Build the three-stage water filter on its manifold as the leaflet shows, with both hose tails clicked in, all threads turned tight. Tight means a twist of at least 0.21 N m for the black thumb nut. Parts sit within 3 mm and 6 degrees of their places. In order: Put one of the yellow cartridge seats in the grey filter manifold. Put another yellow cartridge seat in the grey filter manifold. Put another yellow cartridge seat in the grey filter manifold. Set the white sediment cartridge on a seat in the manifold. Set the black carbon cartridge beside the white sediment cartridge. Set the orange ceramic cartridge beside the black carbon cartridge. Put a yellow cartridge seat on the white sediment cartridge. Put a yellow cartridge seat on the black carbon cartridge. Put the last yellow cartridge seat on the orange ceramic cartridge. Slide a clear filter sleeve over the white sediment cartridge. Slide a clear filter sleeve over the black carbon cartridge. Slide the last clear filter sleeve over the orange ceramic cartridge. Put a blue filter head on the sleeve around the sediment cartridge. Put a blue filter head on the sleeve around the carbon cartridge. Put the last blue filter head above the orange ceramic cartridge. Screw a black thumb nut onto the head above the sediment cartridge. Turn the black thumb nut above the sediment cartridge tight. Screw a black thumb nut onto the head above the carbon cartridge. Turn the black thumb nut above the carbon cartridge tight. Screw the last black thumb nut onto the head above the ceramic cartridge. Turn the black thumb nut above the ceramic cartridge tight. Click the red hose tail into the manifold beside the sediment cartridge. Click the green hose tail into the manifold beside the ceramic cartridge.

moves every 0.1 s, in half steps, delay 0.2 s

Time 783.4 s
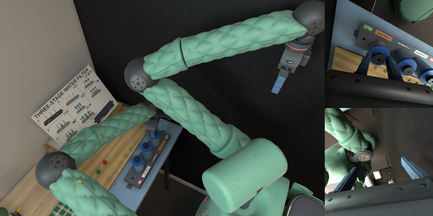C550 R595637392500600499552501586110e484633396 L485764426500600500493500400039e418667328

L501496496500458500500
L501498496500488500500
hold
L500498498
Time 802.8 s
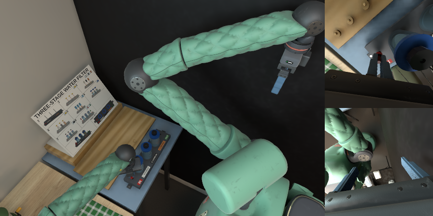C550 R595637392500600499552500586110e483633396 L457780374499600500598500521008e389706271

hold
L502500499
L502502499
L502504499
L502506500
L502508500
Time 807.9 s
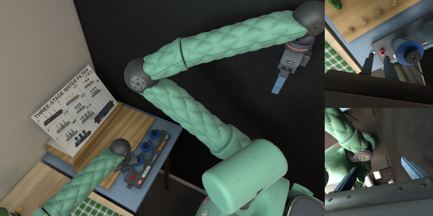C550 R595637392500600500552500586110e484633396 L450767375500600500590500544026e389700266

L428486515500458500500
L428494517500460502500
L426500516500460502500
L430508517500460500500
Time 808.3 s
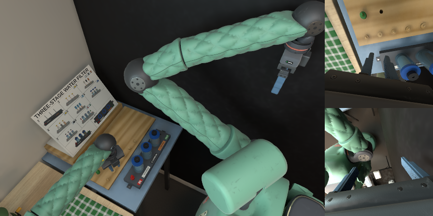C550 R595637392500600500552500586110e484633396 L434764378500600500574500568026e389698262

L430516515500458500500
L432526516500460500500e498516500
L439532513501462502500
L451536512501464502500
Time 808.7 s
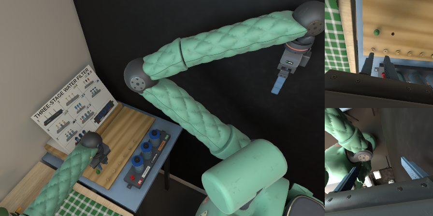C550 R594637392500600500552500586110e484633396 L419768382501600500551500586026e388701260

L467540508500468500500
L482534506500478500500
L493526502500484502500
L502514500500490502500
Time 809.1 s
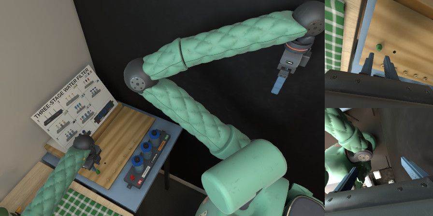C550 R594637392500600500552500586110e484632396 L411776383501600500531500595026e388705260

hold
hold
L502498500
L502498500
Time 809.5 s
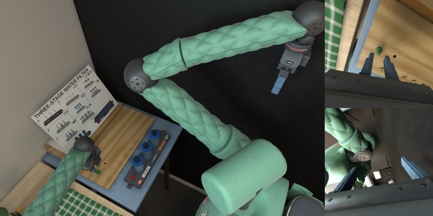C550 R595637391500600500552500586110e484632396 L411778383500600500527500596026e388706261

hold
L502500500
L502514500
L502528500
L502534500
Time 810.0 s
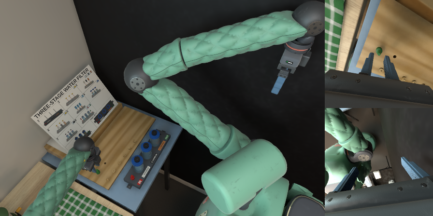C550 R595637392500600500552500586110e484632396 L411779383500600500527500596026e388706261

L504534501
L504526501
L504516501
L502506500
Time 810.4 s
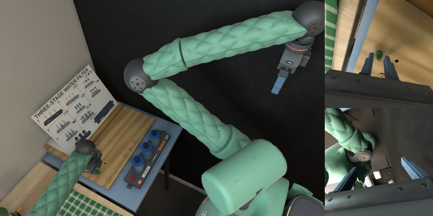C550 R594637392500600500552500586110e484632396 L411787383500600500527500596026e388710262

hold
hold
L502496500500500500474
hold
hold
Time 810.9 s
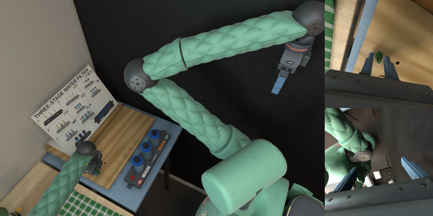C550 R595637391500600500552500586110e484632396 L411788383500600500527500596026e388711262

hold
hold
L504486501
L504470501e500488506
L514462516500498500500e501484521
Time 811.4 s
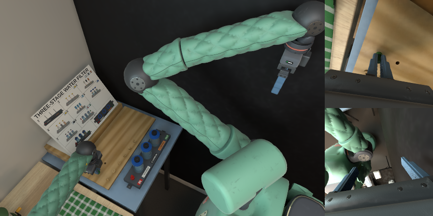C550 R595637392500600500552500586110e484632396 L411787383500600500527500596008e388711261

L533464541500492500500e503486546
L553474565500486500500e506494580
L564480580500482500500e509500593
L568480588502480500500e513498600
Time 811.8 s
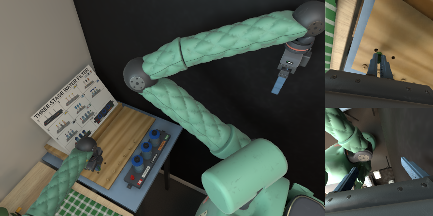C550 R595637391500600500552500586110e484633396 L415781389500600500523500597008e389707270

L575486587500480500500
L575486585500482500500
L578484584502482500500
L578488582501480502500
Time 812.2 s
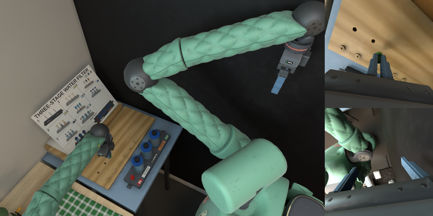C550 R595637392500600499552500586110e484632396 L428778406500600500510500600008e392705290

L580488581500480500500
L580490576500480500500e537498596
L584492575502480500500
L585494571502482500500
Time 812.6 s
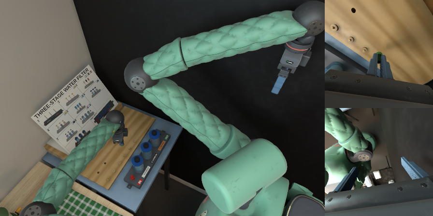C550 R595637392500600499552500586110e484632396 L444776423500600500496500600008e399705310

L590494568500482500500
L594496561500480500500
L598500552502480500500
L602504538502480500500
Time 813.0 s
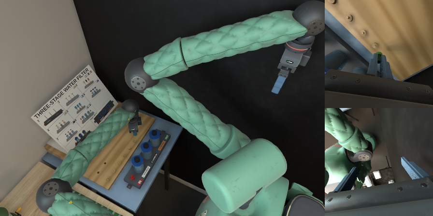C550 R595637392500600499552501586110e484633396 L462776438500600499483501598008e408704329

L602508520502482500500
L594510497500484500500
L576514476500486498500
L549510469500490498500
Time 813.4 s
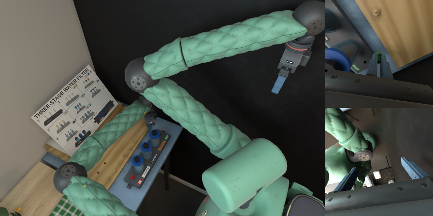C550 R595637392500600499552501586110e484633396 L482777445499600500469500595008e417705341

L532508471500492500500
L517504482
hold
hold
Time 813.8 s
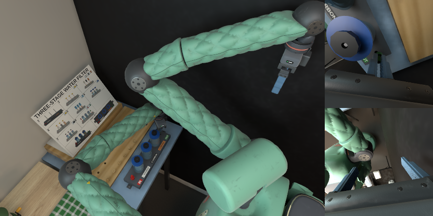C550 R595637392500600499552500586110e483633396 L492780440499600500462500593008e417706342

hold
hold
hold
hold
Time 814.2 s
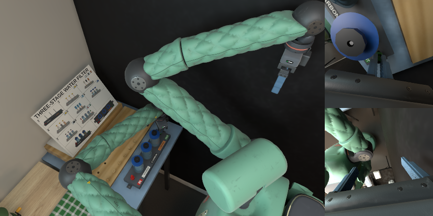C550 R595637392500600499552501586110e484633396 L492780440499600500462500593008e417706342

L500496494
hold
L499496496
hold
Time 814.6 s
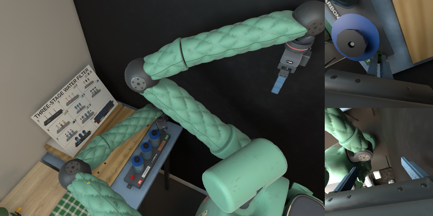C550 R595637392500600499552501586110e484633396 L492780440499600500462500593008e417706341

hold
L500498498
L500500498
L500502498
L500504498
L501506496
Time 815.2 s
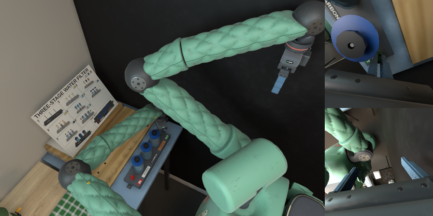C550 R595637392500600499552501586110e484633396 L492781440499600500462500593008e417706341

L501508496
L500506498
L500506498
L500504498
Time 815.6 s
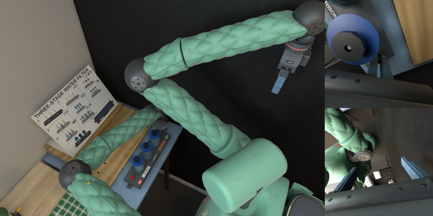C550 R595637392500600499552501586110e484633396 L492783440500600500462500593008e417708341

hold
hold
hold
L501502496
L501508496
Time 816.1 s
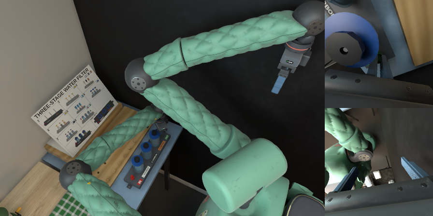C550 R595637392500600499552501586110e484633396 L492784440500600500462500593008e417708342

L500512498
L500516498
L499520498
L499524498
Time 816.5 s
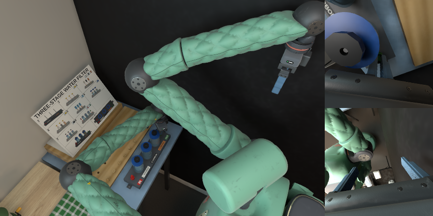C550 R595637392500600500552500586110e483633396 L492784440499600500462500593008e417708342

L499524498
hold
hold
L499512496
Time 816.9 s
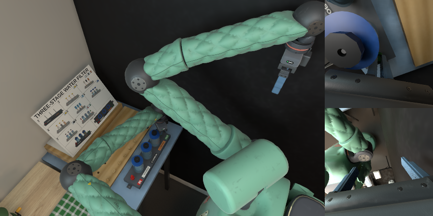C550 R595637392500600499552501586110e483633396 L492784440500600500463500593009e417709342

L499504496
L499500496
L499496496
L499494496502500500500
hold
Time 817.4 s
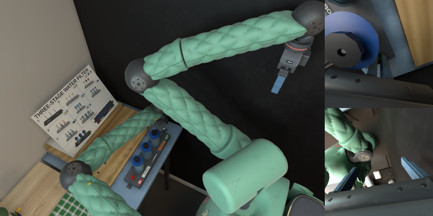C550 R595637393500600499552501586110e483633396 L492784440500600500462500593008e417709341

hold
hold
L501496496
hold
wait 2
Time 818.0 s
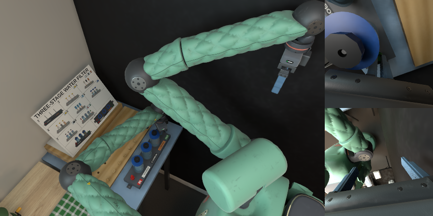C550 R595637392500600499552501586110e484633396 L492784440500600500462500593008e417709341

L501496496500500500524
hold
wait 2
L500496498
L500482498
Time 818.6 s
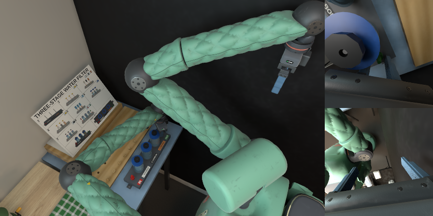C550 R595637392500600499552501586110e484633396 L492784440500600500462500593032e417709341

L500460498
L503436495500508500500
L513422491500520500500
L520410487500532500500
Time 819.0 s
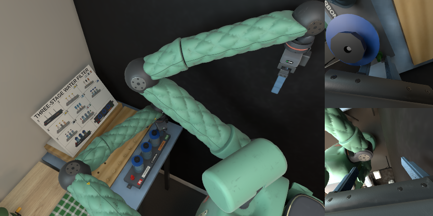C550 R595637392500600499552501586110e484633396 L492779440500600500463500593032e417705341

L527402484500538500500
L529400483500540500500
L532402481500540500500
L529412483500536500500
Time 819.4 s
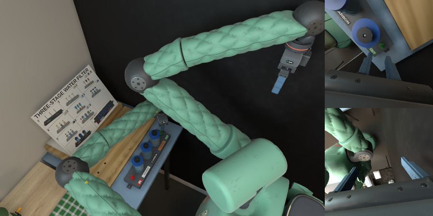C550 R595637392500600499552501586110e484633396 L496761438500600500485500599032e417696340

L525426484500530500500
L518446486500522500500
L513462491500514500500
L508480494
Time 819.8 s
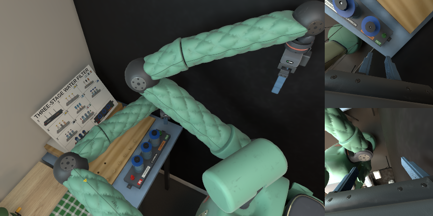C550 R595637392500600499552501586110e484633396 L502745435500600500509500600032e419689340

L505492497500502500500
hold
hold
hold
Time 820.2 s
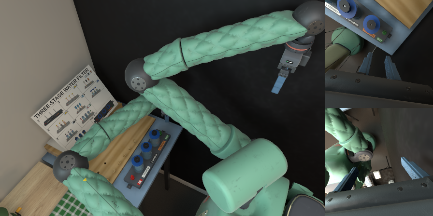C550 R595637392500600499552501586110e483633396 L503741434500600501513499599032e419688341

hold
hold
L501498496
hold
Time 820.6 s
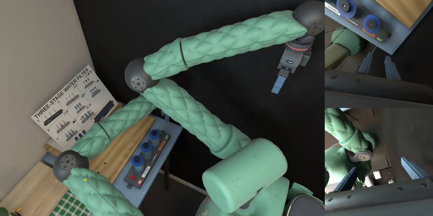C550 R595637392500600499552501586110e484633396 L503741434500600501513499599032e419688341

hold
hold
hold
hold
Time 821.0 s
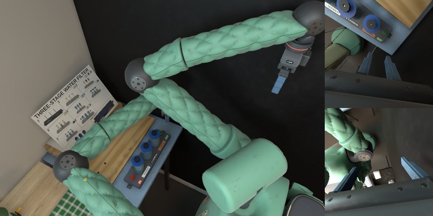C550 R595637392500600499552501586110e484633396 L503741434500600501513499599032e419688341

done
